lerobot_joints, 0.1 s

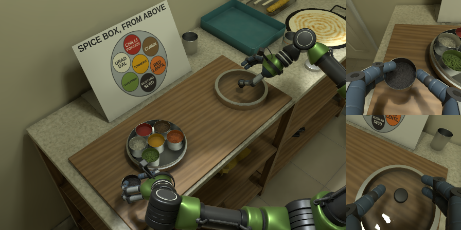R joints 18 -8 119 49 -90 46, 545 -243 107, 77 4 -64, 21 -96 20, 62, tips 0 -40 145, 12 39 146, -12 39 147. L joints 26 14 91 55 -93 37, 657 333 94, 77 -11 -63, -24 -96 -12, 41, tips 0 29 144, 12 -21 144, -12 -37 147. Torso joints 649. Camera 304 726 990, 32 -57 -76, -87 -48 -1
{"right_j1.pos": 17.9, "right_j2.pos": -7.5, "right_j3.pos": 118.9, "right_j4.pos": 48.8, "right_j5.pos": -90.2, "right_j6.pos": 46.2, "right_grip.pos": 49, "right_thumb_x.pos": 0.0, "right_thumb_y.pos": -39.8, "right_thumb_z.pos": 145.4, "right_index_x.pos": 11.5, "right_index_y.pos": 38.5, "right_index_z.pos": 146.3, "right_middle_x.pos": -11.5, "right_middle_y.pos": 39.4, "right_middle_z.pos": 146.8, "left_j1.pos": 25.8, "left_j2.pos": 13.9, "left_j3.pos": 90.7, "left_j4.pos": 55.3, "left_j5.pos": -93.3, "left_j6.pos": 37.5, "left_grip.pos": 33, "left_thumb_x.pos": 0.0, "left_thumb_y.pos": 29.1, "left_thumb_z.pos": 144.2, "left_index_x.pos": 11.5, "left_index_y.pos": -20.7, "left_index_z.pos": 144.3, "left_middle_x.pos": -11.5, "left_middle_y.pos": -37.5, "left_middle_z.pos": 146.7, "t1.pos": 648.6}

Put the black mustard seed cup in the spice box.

{"right_j1.pos": 17.9, "right_j2.pos": -7.5, "right_j3.pos": 118.9, "right_j4.pos": 48.8, "right_j5.pos": -90.2, "right_j6.pos": 46.1, "right_grip.pos": 49, "right_thumb_x.pos": 0.0, "right_thumb_y.pos": -40.1, "right_thumb_z.pos": 145.5, "right_index_x.pos": 11.5, "right_index_y.pos": 38.6, "right_index_z.pos": 146.3, "right_middle_x.pos": -11.5, "right_middle_y.pos": 39.3, "right_middle_z.pos": 146.8, "left_j1.pos": 23.3, "left_j2.pos": 12.6, "left_j3.pos": 97.6, "left_j4.pos": 56.4, "left_j5.pos": -95.6, "left_j6.pos": 42.2, "left_grip.pos": 23, "left_thumb_x.pos": 0.0, "left_thumb_y.pos": 27.1, "left_thumb_z.pos": 144.2, "left_index_x.pos": 11.5, "left_index_y.pos": -26.7, "left_index_z.pos": 145.3, "left_middle_x.pos": -11.5, "left_middle_y.pos": -26.5, "left_middle_z.pos": 145.7, "t1.pos": 648.5}
